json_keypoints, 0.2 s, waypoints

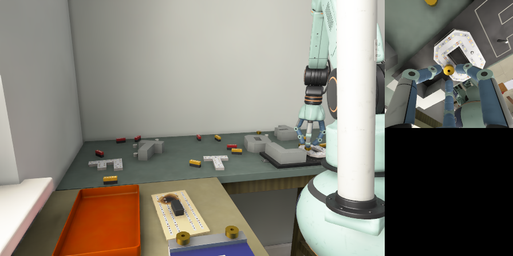R 211 -318 66, 0 0 -100, -99 17 0, 33, tips 0 -25 147, 21 12 146, -21 13 146. Base. Camera -205 687 381, 70 -66 -25, -69 -73 0
{"arm": {"points": [210.9, -317.5, 185.8, 237.2, -322.3, 65.8, 184.7, -313.2, 65.8], "thumb": [0.0, -24.6, 146.7], "index": [21.4, 11.6, 146.4], "middle": [-21.3, 13.1, 146.4]}, "base": [0.0, 0.0, 0.000]}

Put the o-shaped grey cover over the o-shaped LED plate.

{"arm": {"points": [214.1, -317.1, 188.3, 248.9, -322.9, 68.3, 179.2, -311.8, 68.3], "thumb": [0.0, -36.6, 146.7], "index": [31.8, 18.5, 146.4], "middle": [-31.8, 18.1, 146.4]}, "base": [0.0, -0.2, 0.000]}
